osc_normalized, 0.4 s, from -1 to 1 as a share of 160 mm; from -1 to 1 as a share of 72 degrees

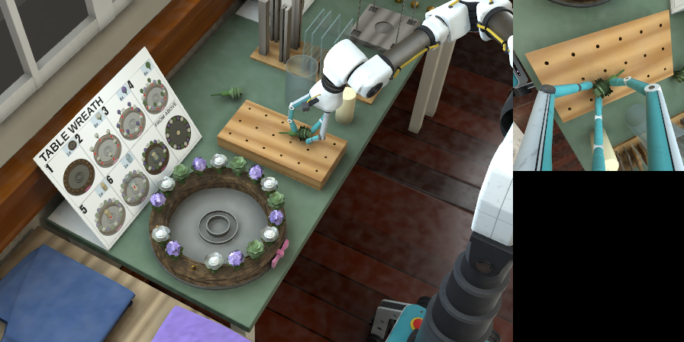R 543 -161 843, 25 7 -96, 68 -72 13, 36, tips 0 -20 199, 28 16 199, -18 10 199. Base. Camera -1 936 2229, 33 -52 -78, -85 -53 -1

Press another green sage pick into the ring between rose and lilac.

[-0.011, 0.006, 0.094, -0.004, 0.000, 0.004, 0.77, 0.000, 0.000, 0.000, 0.000, 0.000, 0.000, 0.000, 0.000, 0.000, 0.000, 0.000, 0.000]
